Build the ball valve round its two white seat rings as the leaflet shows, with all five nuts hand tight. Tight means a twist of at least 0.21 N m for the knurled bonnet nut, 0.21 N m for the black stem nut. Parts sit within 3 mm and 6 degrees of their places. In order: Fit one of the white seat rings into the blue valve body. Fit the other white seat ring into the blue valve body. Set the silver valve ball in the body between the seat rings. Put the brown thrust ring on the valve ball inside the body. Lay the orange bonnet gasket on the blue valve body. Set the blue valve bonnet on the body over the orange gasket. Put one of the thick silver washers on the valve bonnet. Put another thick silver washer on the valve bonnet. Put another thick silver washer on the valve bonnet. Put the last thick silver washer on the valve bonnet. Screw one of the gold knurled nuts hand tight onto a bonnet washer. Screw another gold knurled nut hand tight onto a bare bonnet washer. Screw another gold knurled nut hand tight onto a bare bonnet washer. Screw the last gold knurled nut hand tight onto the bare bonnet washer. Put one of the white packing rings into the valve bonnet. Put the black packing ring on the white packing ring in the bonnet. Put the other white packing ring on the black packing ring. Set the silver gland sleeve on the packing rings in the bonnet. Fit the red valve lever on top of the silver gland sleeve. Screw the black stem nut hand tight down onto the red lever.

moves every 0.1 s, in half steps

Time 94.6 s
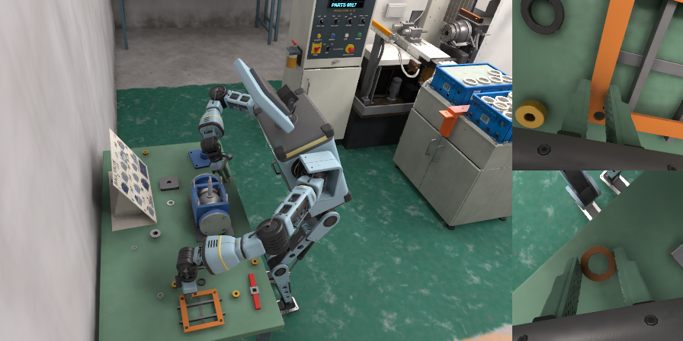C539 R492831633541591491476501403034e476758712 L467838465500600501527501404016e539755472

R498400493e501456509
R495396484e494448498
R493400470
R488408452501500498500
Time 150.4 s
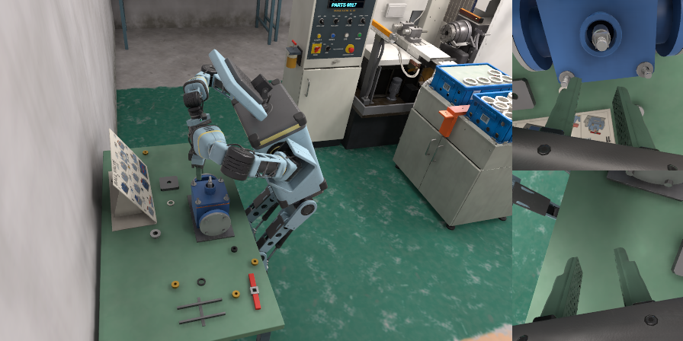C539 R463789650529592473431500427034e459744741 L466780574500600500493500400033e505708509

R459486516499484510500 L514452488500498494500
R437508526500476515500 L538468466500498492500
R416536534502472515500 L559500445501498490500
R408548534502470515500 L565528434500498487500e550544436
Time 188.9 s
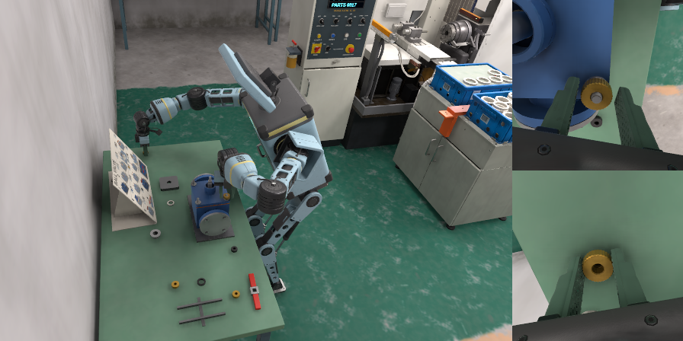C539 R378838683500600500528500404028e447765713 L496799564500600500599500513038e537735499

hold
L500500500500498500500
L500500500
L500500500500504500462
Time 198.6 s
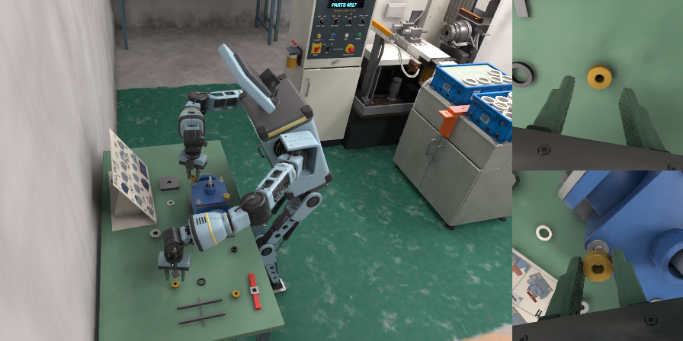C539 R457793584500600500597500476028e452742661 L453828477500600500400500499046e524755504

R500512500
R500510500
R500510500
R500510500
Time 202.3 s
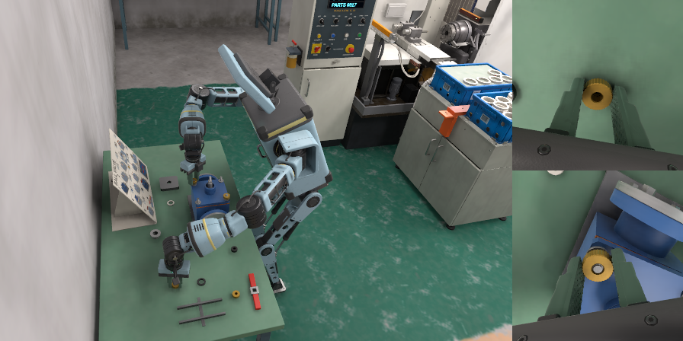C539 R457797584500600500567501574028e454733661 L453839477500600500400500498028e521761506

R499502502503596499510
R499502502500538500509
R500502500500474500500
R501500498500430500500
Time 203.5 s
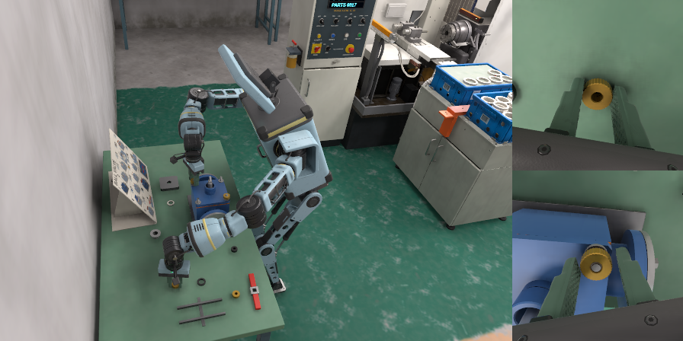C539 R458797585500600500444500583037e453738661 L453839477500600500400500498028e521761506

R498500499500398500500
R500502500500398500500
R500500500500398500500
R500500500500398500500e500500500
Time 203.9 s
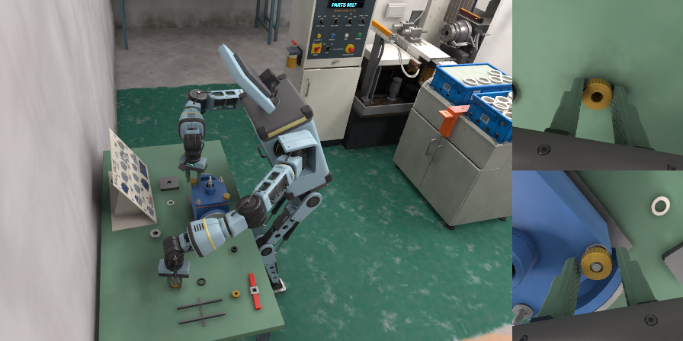C539 R457797585500600500400500509037e452740661 L453839477500600500400500498028e521761506

R500500500500398500500
R501500498500398500500
R501500498500398500500
R500502500500398500500
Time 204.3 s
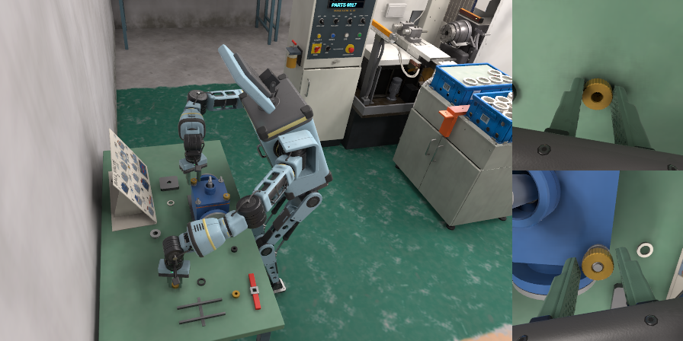C539 R457797584500600500423500436037e452741661 L453839477500600500400500498028e521761506

R500502500500398500500
R500500500500398500500
R500500500501398498500
R500500500501398498500
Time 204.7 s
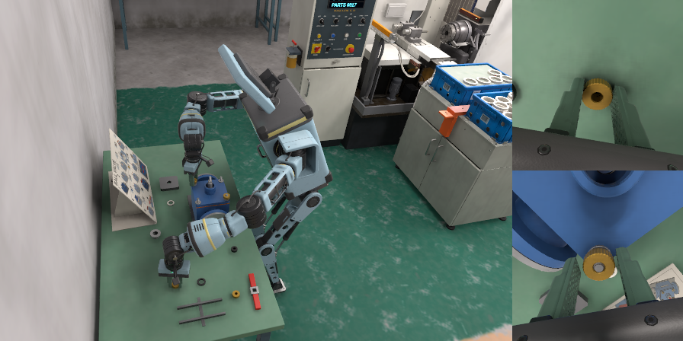C539 R457797585500600500490500400037e452743661 L453839477500600500400500498028e521761506

R500500500500398500500
R500500500500398500500
R500500500500398500500
R500500500500398500500
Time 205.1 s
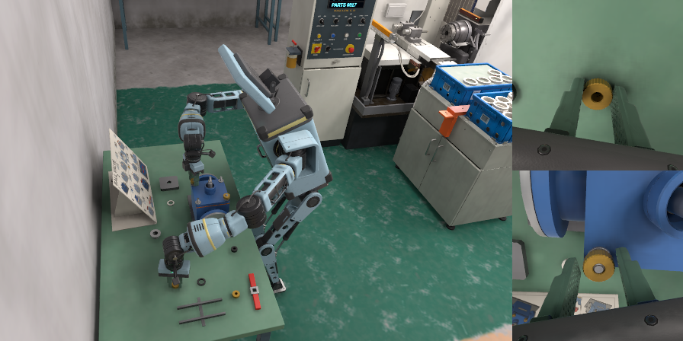C539 R457797585500600500563500423037e452744661 L453839477500600500400500498028e521761506

R500500500500398500500
R498500499500398500500
R498502499500404500500
R500502500500440500500
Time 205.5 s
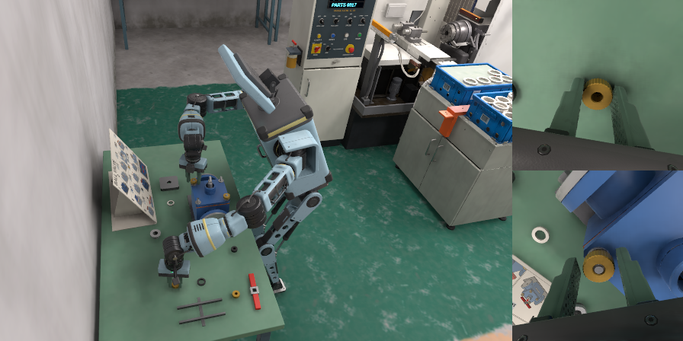C539 R457798585500600500599500483037e452745662 L453839477500600500400500498028e521761506

hold
R501500498500498500500
hold
R500500500500504500487
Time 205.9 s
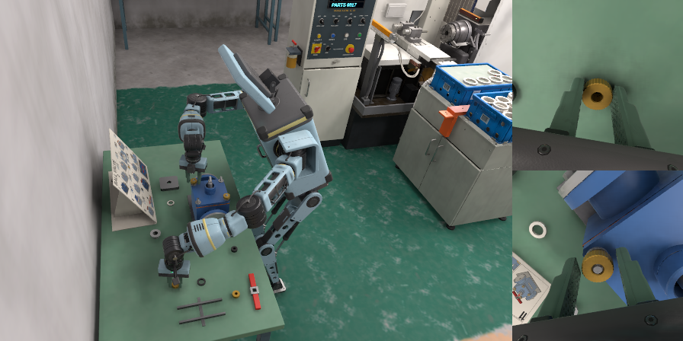C539 R457797584500600500599500487037e452745661 L453839477500600500400500498028e521761506

R500500500500524500500
R500500500500548500500
R500500500500572500500e501492498
R500500500500592500500
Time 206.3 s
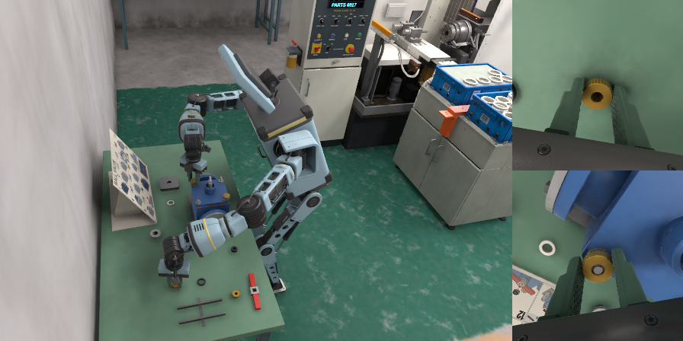C539 R458797585500600500584500446029e452744661 L453839477500600500400500498028e521761506

R498500499500602500494
R498500499500602500500
R497500501500602500500
R497500501500602500500
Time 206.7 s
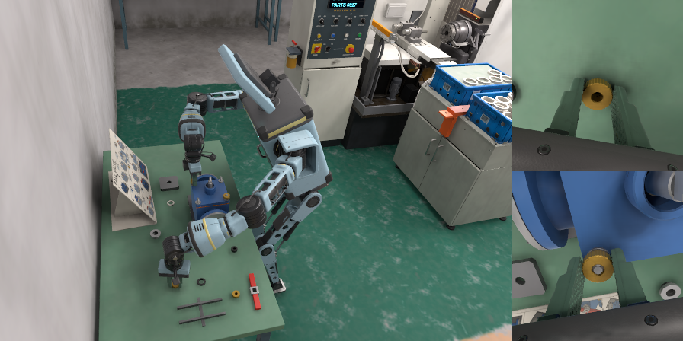C539 R458798584500600500532500405029e452744661 L453839477500600500400500498028e521761506

R497500501502602501500
R497500501502604501500
R497500503500604500500e500488500
R497500503500602500500
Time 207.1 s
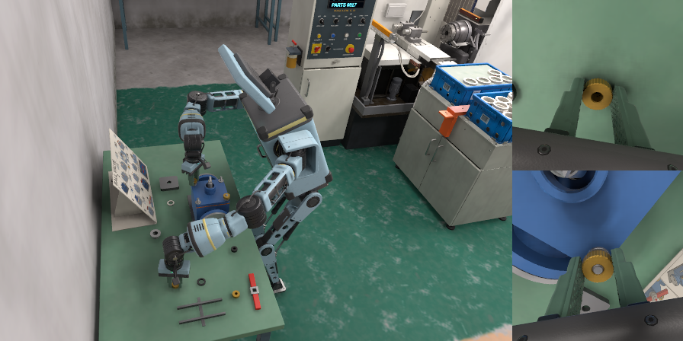C539 R458798584500600500447500415029e452742661 L453839477500600500400500498028e521761506

R497500503502602501500
R497500503502602501500
R499500504502602501500
R499500504502602501500
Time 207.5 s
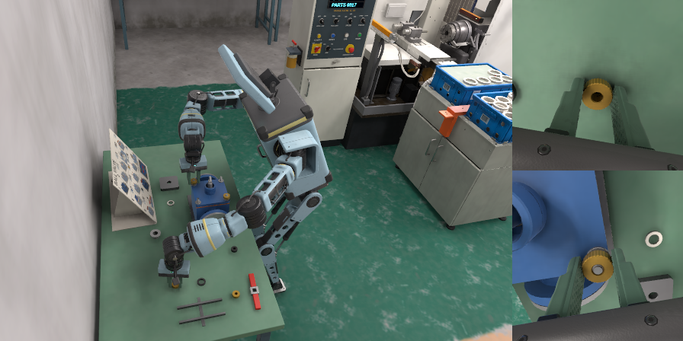C539 R457798584500600500403500477029e452741661 L453839477500600500400500498028e521761506

R498500506502602501500
R498500506502604501500
R501500504503604499500
R501500504503602499500
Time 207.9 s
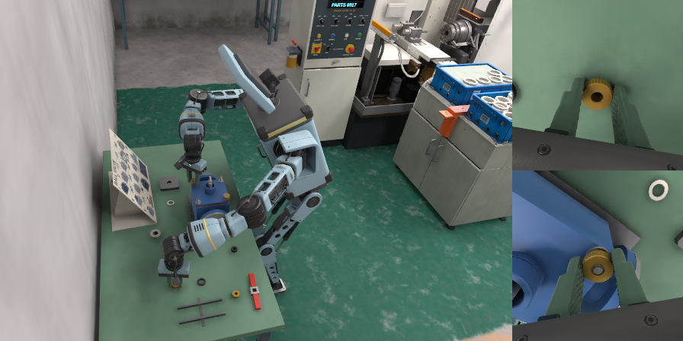C539 R457798584500600500415500553029e453740661 L453839477500600500400500498028e521761506

R501500504502602501500e503486499
R501500504500602500500
R501500504500602500500
R501500504503602499500
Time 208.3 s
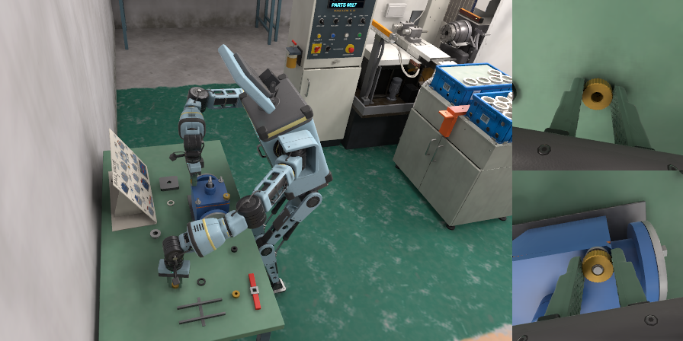C539 R457798584499600500477500597028e453737661 L453839477500600500400500498028e521761506

R501500503503602499500
R501500503500602500500
R501500503500602500500e504480501
R501500503501602498500
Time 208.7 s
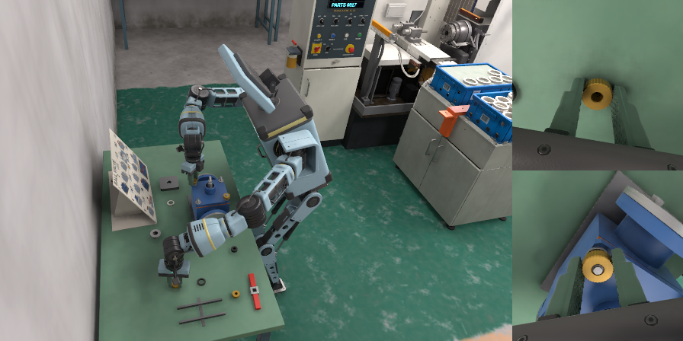C539 R457798584500600500552501585028e454735661 L453839477500600500400500498028e521761506

R501500503501602498500
R499500502502592501510
R499500502502536501509
R500498500500472500500
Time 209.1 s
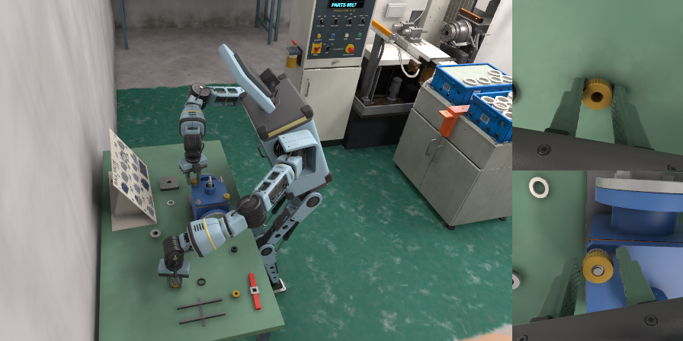C539 R457798585499600500583500556037e454732661 L453839477500600500400500498028e521761506

R501500498501430498500
R501500498501408498500
R500502500500398500500
R500500500500398500500
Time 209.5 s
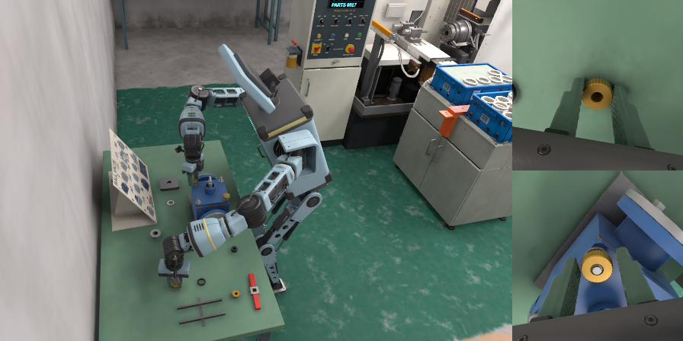C539 R457798584500600500527500596037e454735661 L453839477500600500400500498028e521761506

R500500500500398500500
R500500500500398500500
R500500500500398500500
R500500500500398500500
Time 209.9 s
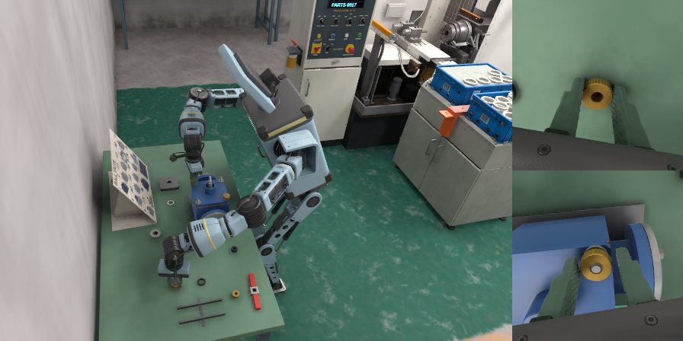C539 R457798585500600501452499588037e453738661 L453839477500600500400500498028e521761506

R500502500500398500500
R500502500500398500500
R500500500500398500500
R500500500500398500500
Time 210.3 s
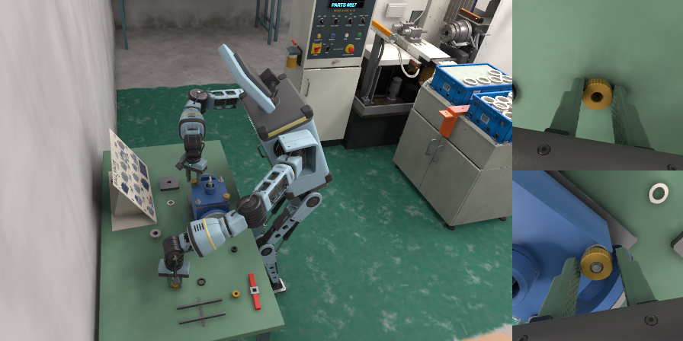C539 R457798585499600500404499528037e453740661 L453839477500600500400500498028e521761506

R500500500501398498500
R500500500501398498500
R501500498500398500500
R500500500500398500500
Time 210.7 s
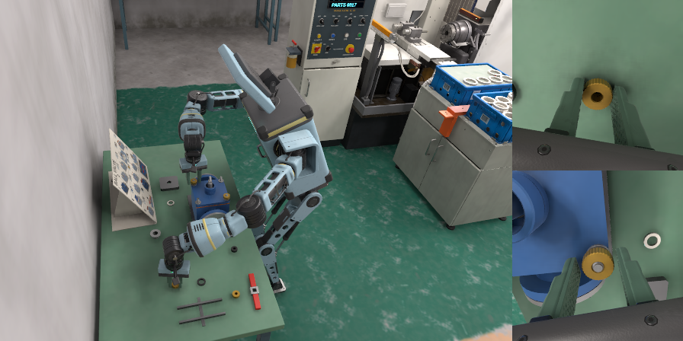C539 R457798585500600500408500461037e452742661 L453839477500600500400500498028e521761506

R500500500500398500500
R498500499500398500500
R500500500501398498500
R501502498501398498500
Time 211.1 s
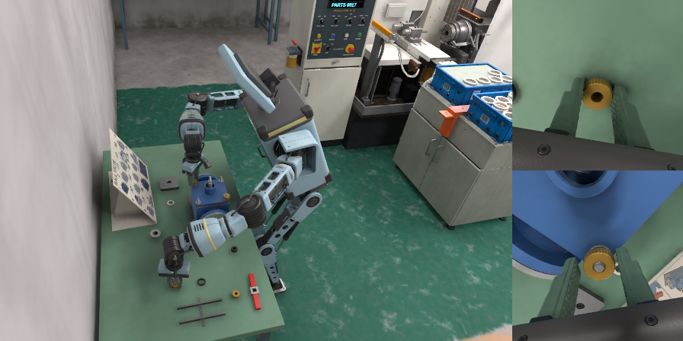C539 R457798585500600500471500404037e452743661 L453839477500600500400500498028e521761506

R501502498500398500500
R500500500500398500500
R500498500500398500500
R498500499500398500500
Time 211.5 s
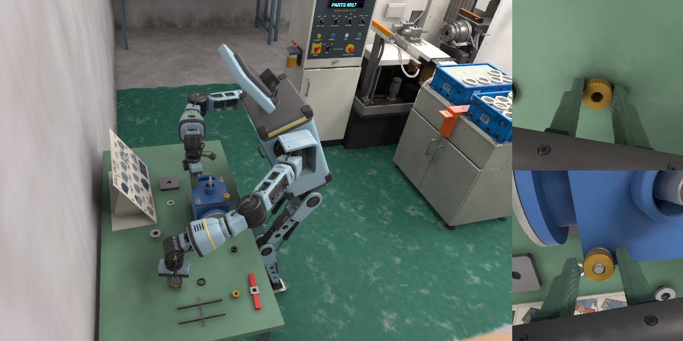C539 R457798584500600500547500412037e452744661 L453839477500600500400500498028e521761506

R500502500500398500500
R500500500500398500500
R500500500500396500500
R500500500501404498500
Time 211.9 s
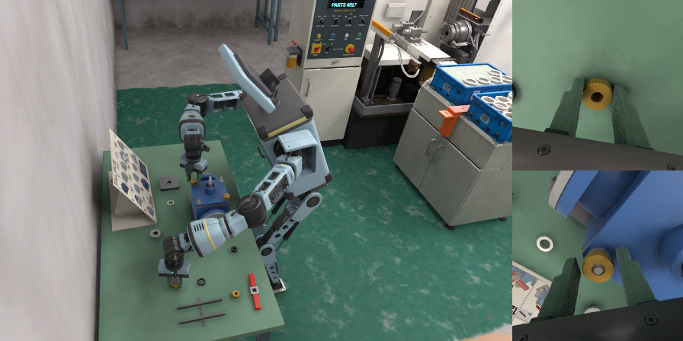C539 R457798585500600500596500471037e452745662 L453839477500600500400500498028e521761506

R500500500501442498500
R500500500500480500500
hold
hold
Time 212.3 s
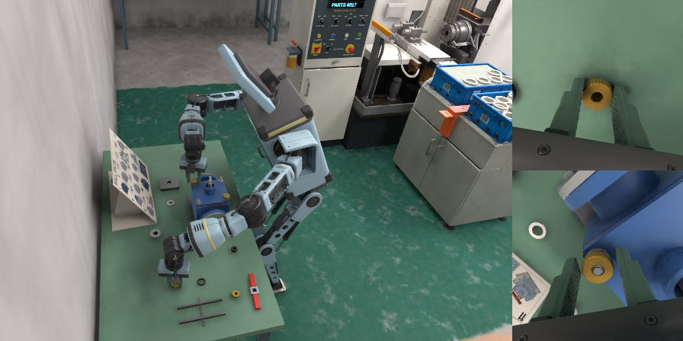C539 R457798585500600500599500487037e452746662 L453839477500600500400500498028e521761506

R499500497500524500487
R499500497500550500500e501490498
R500500500500576500500
R498500499500594500500
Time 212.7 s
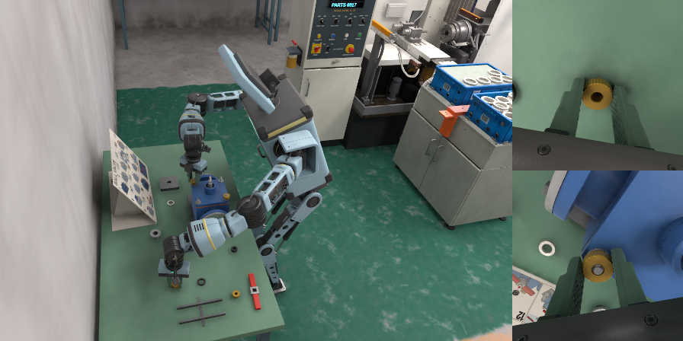C539 R458798585500600500584500446029e452744661 L453839477500600500400500498028e521761506

R498500499500600500494
R498500499499602502500
R497500501502604501500
R497500501500604500500
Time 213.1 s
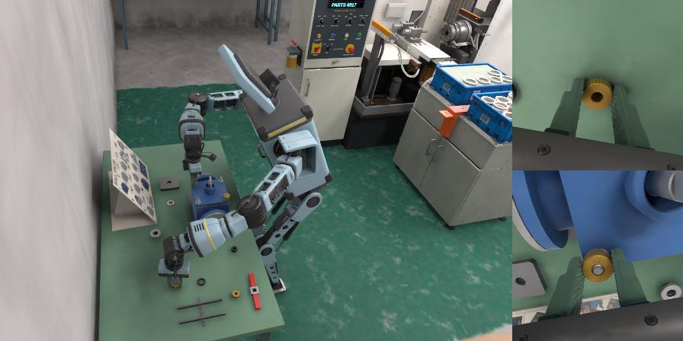C539 R458798584500600500522500402028e452744661 L453839477500600500400500498028e521761506

R497500501502602501500
R497500501502602501500
R497500503500602500500
R497500503502602501500
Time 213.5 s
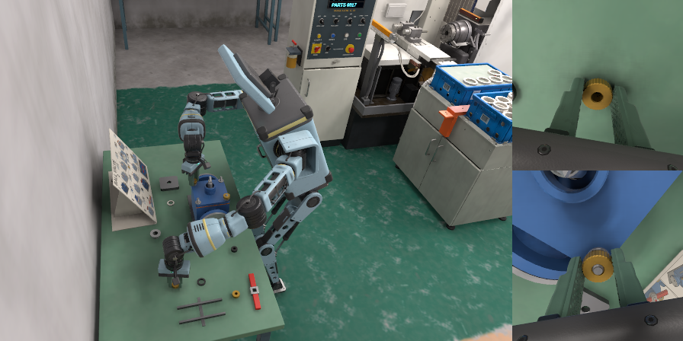C539 R458798584500600500447500415028e452743661 L453839477500600500400500498028e521761506

R497500503502604501500
R497500503502604501500
R499500504502602501500e502486501
R498500506502602501500
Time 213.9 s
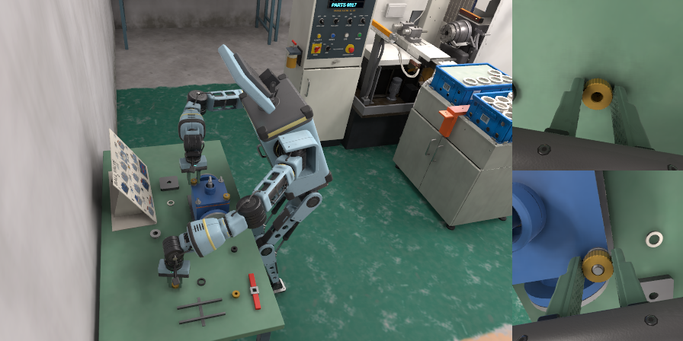C539 R457798584500600499403500477028e452741661 L453839477500600500400500498028e521761506

R498500506502602501500
R498500506502602501500
R500500506502604501500
R501500504503604499500
